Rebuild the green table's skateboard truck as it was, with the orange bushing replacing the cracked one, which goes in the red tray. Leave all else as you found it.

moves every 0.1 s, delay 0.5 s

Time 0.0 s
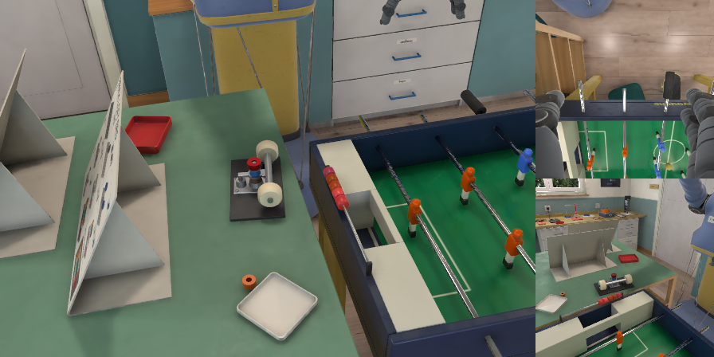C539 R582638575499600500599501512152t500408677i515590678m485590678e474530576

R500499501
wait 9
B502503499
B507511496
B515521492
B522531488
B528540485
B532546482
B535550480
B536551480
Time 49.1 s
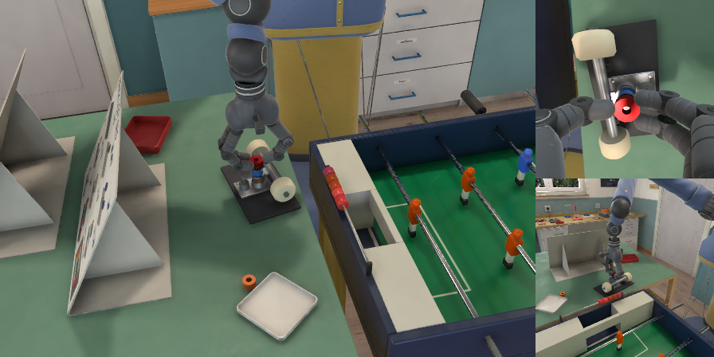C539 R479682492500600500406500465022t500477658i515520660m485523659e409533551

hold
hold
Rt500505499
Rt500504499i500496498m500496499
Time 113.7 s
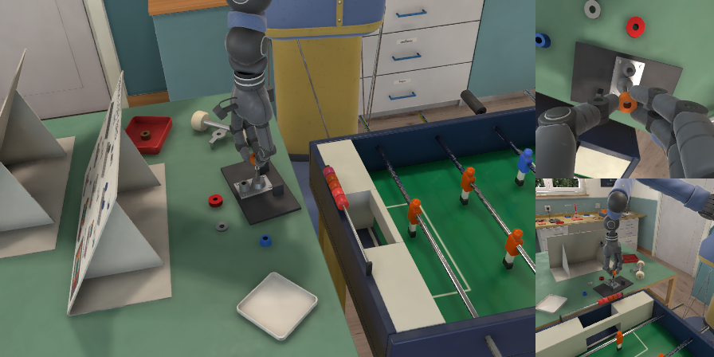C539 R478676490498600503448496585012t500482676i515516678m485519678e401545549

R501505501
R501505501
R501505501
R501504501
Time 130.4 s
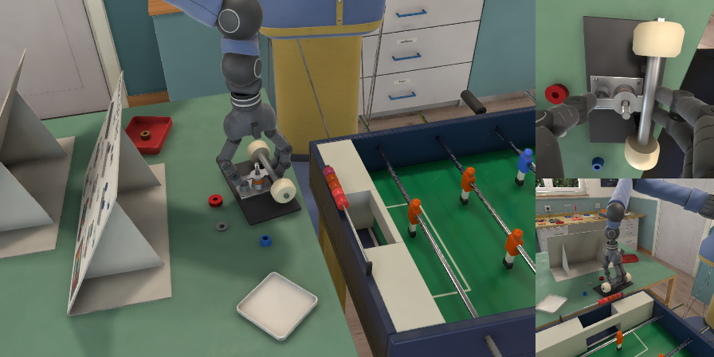C539 R478688491504600501593496537075t500451676i515548678m485548678e392561548

R501471501t500499500m500501500
R501469498499497500500e502484505
R501471495500493501500e506482503
R502477485500488501500
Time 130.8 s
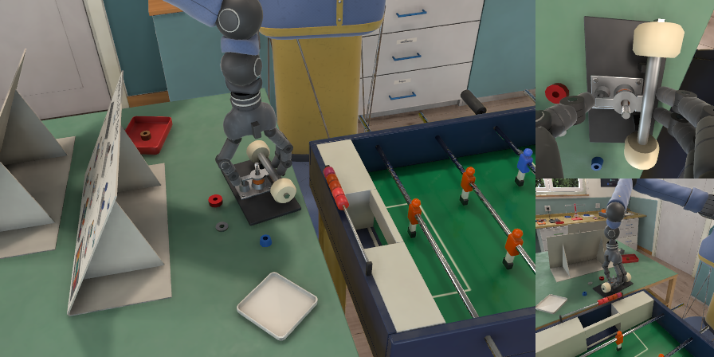C539 R478686491504600501593496537085t500446676i515553678m485553678e392559548

R504484476500485501500
R504490470500484501500
R504495470499483501500
R503499471499482501500e522497488
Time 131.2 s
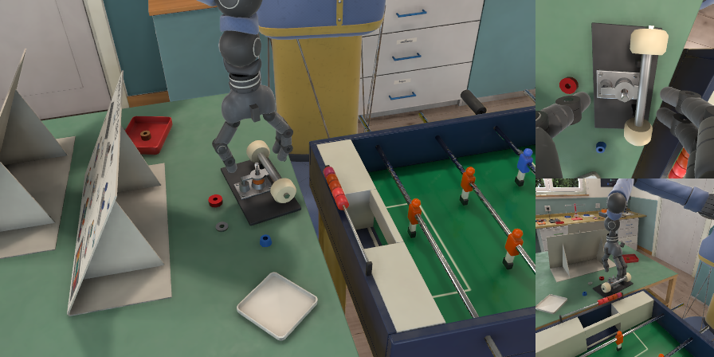C539 R478673489503600501591497541090t500443676i515555678m485555678e393552551

R503501472499482501500e523498488
R504502472499483501500e522501488
R503506473499483501500e522504487
R503507473498483500500e522505487
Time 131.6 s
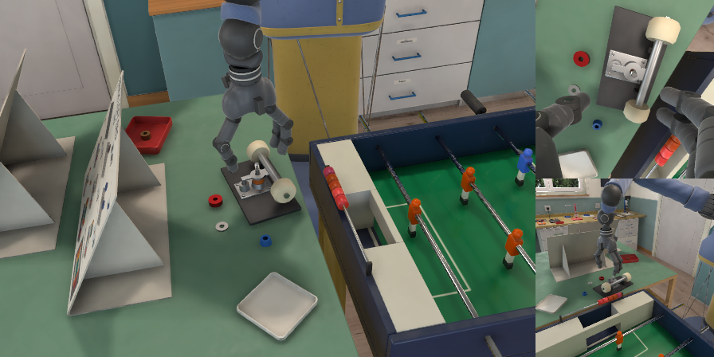C539 R479668479502600502581498559090t500443676i515556678m485555678e401549547

R503509474498483500500
R504512474498483501500
R503515474498483501500
R503519478499484500500e516520486
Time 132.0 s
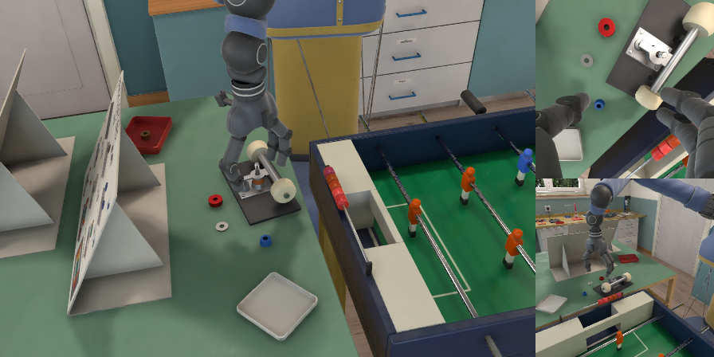C539 R480670466501600502562498578090t500443676i515556678m485555678e411548542

R502520484499486500500e509526487
R501517491499490500500e505522491
R501512497499494500500
R501505500
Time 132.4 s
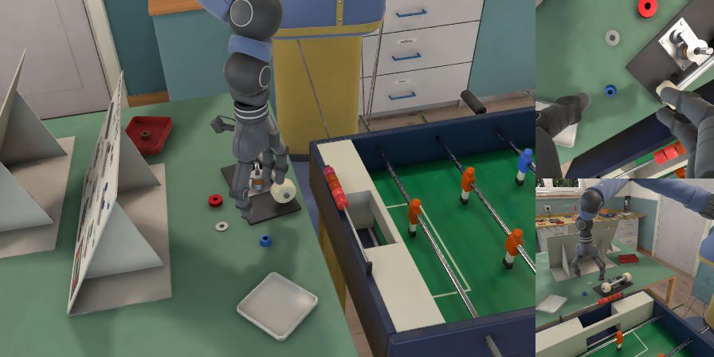C539 R482675454500600500540500592090t500443676i515556678m485555678e421550537

R501500501
hold
hold
R501500501t500505500i500495500m500496500
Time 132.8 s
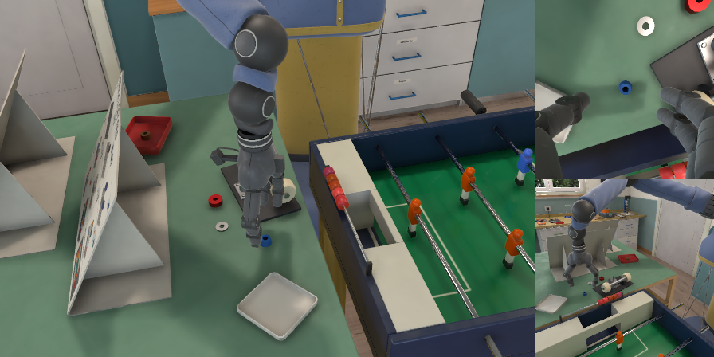C539 R482683448500600501522499597090t500443676i515556678m485555678e423558533

R501501501t500513500i500487500m500488500
R501502501m500488500
R501504501t500512500i500488500m500488500
R501506501t500511500i500488500m500488500
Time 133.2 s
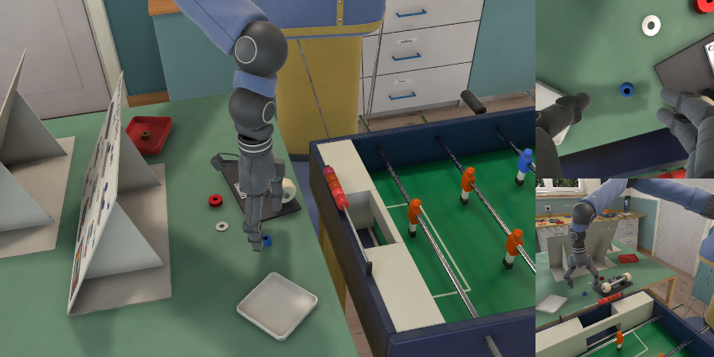C539 R482684448500600500521500598090t500443676i515556678m485555678e423558533

R501507501t500511500i500488500m500488500
R501507501t500511500i500489500m500488500
R500508501t500511500i500489500m500488500
R500508501t500507499i500495499m500495499
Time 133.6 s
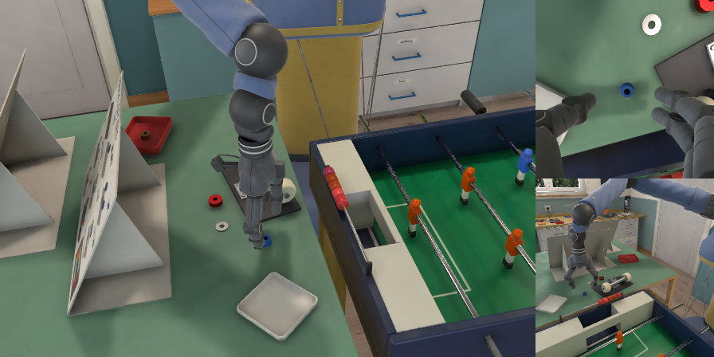C539 R482686448500600500521500598064t500456676i515543678m485543678e423559533

R501507501t500502500i500498500m500498500
R501505501t500504499i500497499m500496499
R501504501t500513496i500490498m500489497
R501503501t500501500i500499500m500499500
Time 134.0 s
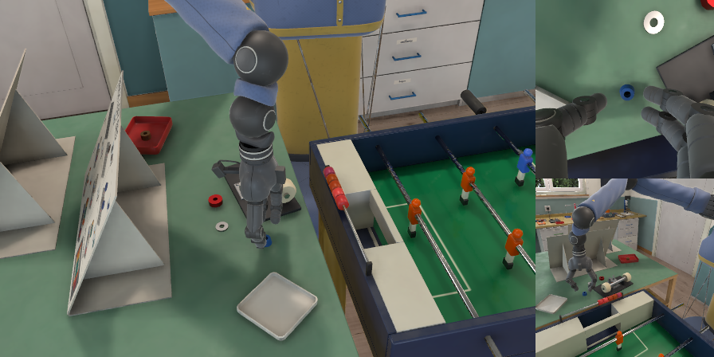C539 R482689447500600500521500598039t500469676i515530678m485530678e423561532

R501502501t500507498i500495499m500495499
R501502501t500494503i500503502m500504502
R501502501t500495502
R501502501
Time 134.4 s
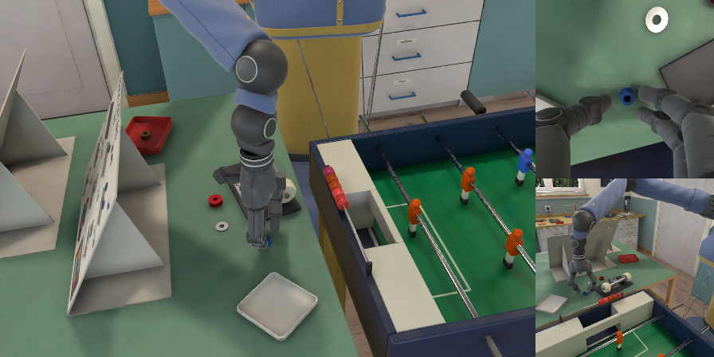C539 R482693448500600500521500598027t500475676i515525677m485524677e423563532

R501501501
R501500501
hold
hold
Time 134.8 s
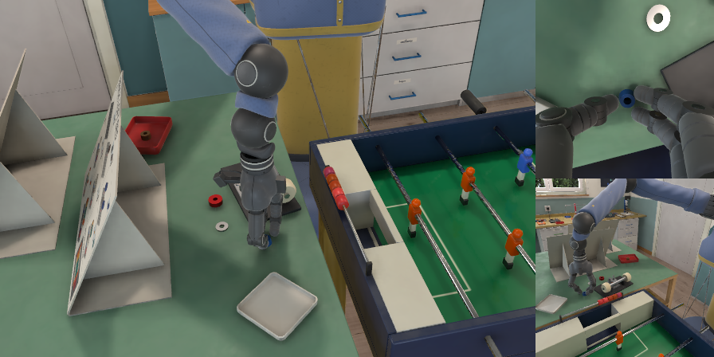C539 R482695448500600500521500598023t500477676i515523678m485522678e423564531

Rt500505500i500495500m500495500
hold
Rt500505500i500495500m500495500
Rt500505500i500495500m500495500
Rt500504500i500495500m500495500
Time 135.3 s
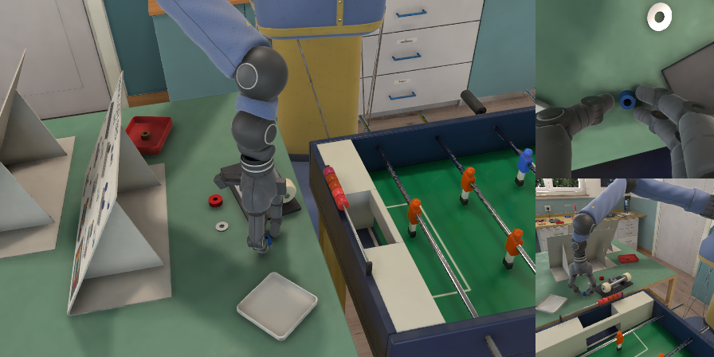C539 R482695448500600500521500598026t500475676i515523678m485524678e424565531

Rt500505500i500495500m500495500
Rt500499500i500499500m500495500
Rt500503499i500497499m500498499
Rt500509496i500493497m500494497
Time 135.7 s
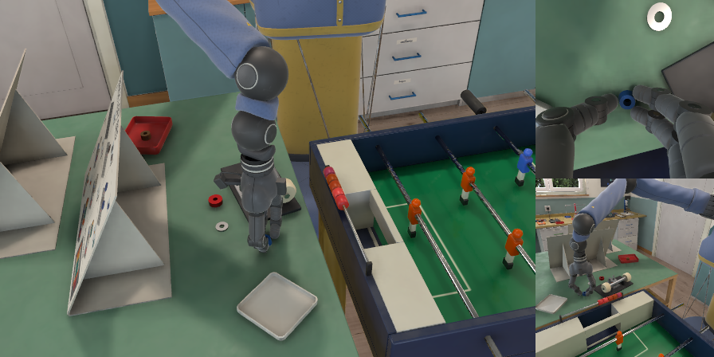C539 R482695448500600500521500598015t500481676i515518678m485518678e424565531

Rt500516493i500489495m500491495
Rt500516493i500489495m500489495
Ri500489496
Rt500514494
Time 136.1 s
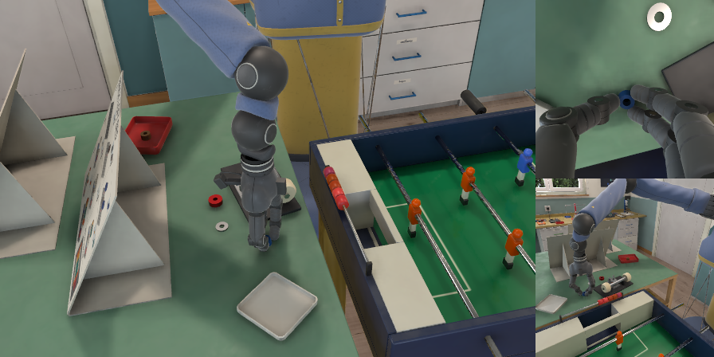C539 R482695448500600500521500598011t500482677i515516678m485514679e424565531

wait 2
R500495501
R500491501
R501485502501498501500
R501481504501496501500
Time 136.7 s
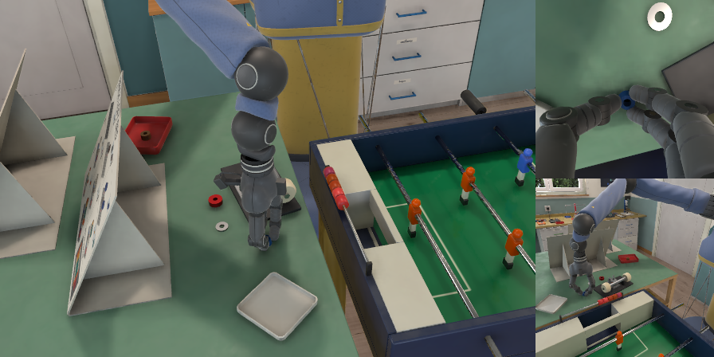C539 R482695448500600500521500598008t500484676i515515677m485514677e424565531

R501475510501492500500
R500471518501487500500
R499472526501484500500e490475512
R499475531501483500500
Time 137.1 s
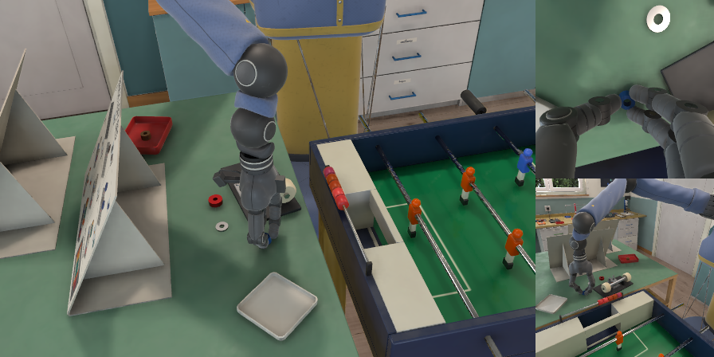C539 R482692448500600500520500598008t500484676i515515678m485514677e424563532

R499479533501483500500
R499482535501482500500
R498485536501482500500
R499487537502483501500e479498511
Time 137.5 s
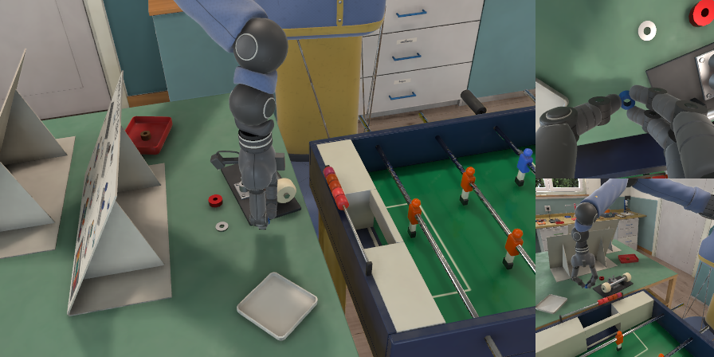C539 R481680456500600501500499600008t500484676i515515678m485514677e420553536

R499490538502483501500e478502510
R498494538501484500500e482497511
R499497535501486500500
R499501529501489500500
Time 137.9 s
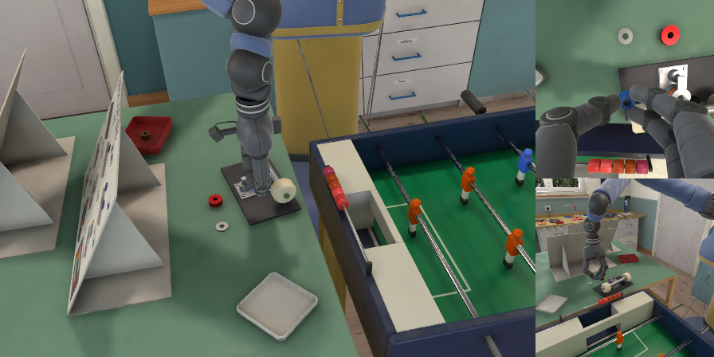C539 R480674469499600502476498597008t500484676i515515678m485514677e412544543

R500506517501493500500
R500509507
R501506502
hold
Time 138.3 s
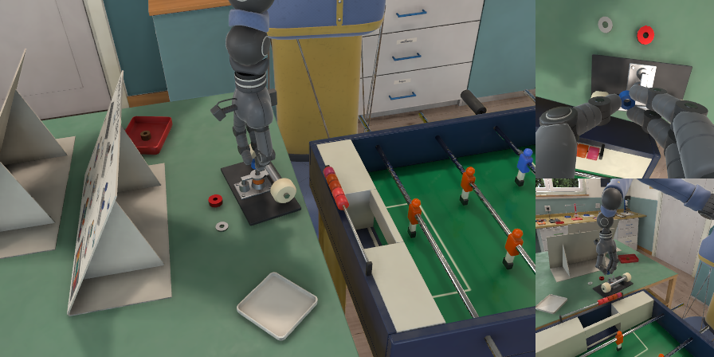C539 R479672485498600502454497589008t500484676i515515678m485514677e403542549

hold
hold
hold
R501501501500499500500
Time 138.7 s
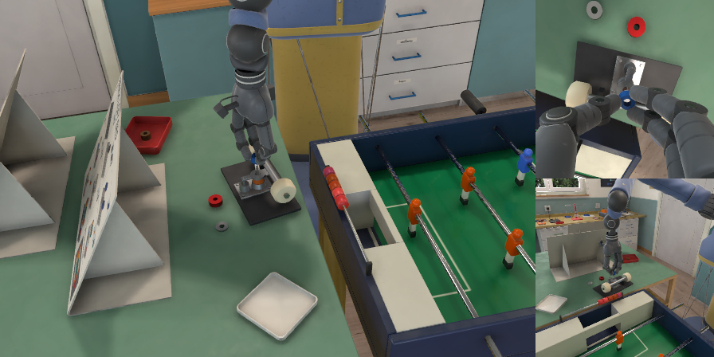C539 R479675490498600503448497586008t500484676i515515678m485514677e401543549

R501504501
R501504501
R501502501
R501501501
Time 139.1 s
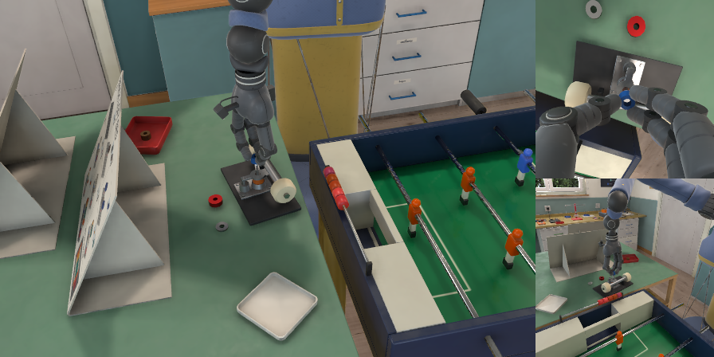C539 R479675490498600503449497586008t500484676i515515678m485514677e401543549

R501501501
R501503501
R501504501
R501505501
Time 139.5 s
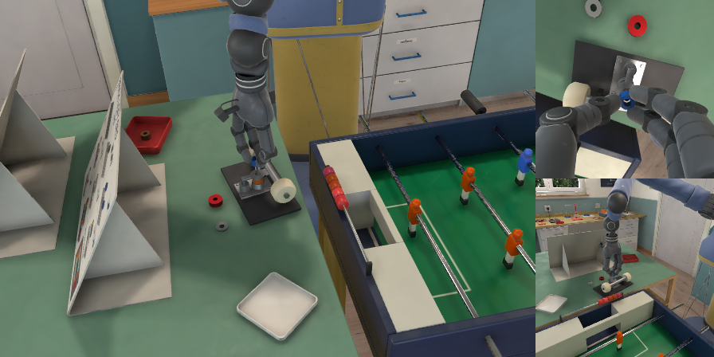C539 R479676490498600503448496585008t500484676i515515678m485514677e401545548

R501505501
R501505501
R501505501
R501505501
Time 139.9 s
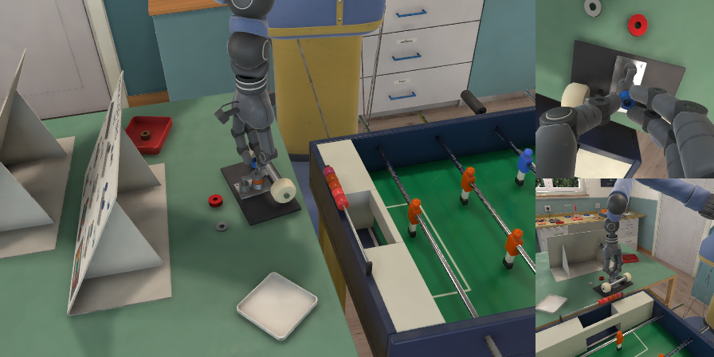C539 R479678490498600503448496585008t500484676i515515678m485514677e401545548

R501505501
R501505501
R501505501
R501504501
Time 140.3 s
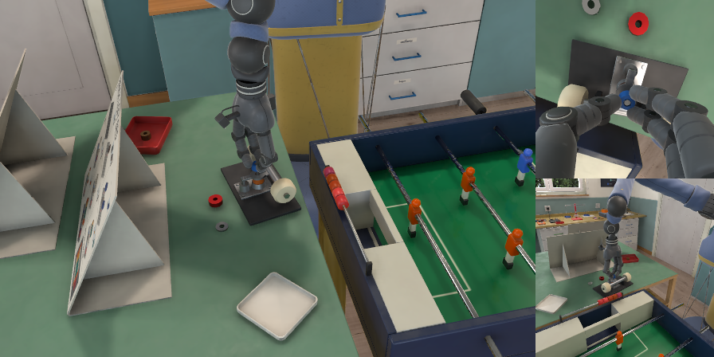C539 R479680490498600503448496585008t500484676i515515678m485514677e401547547

R501503501
R501502501
R501502501
R501502501
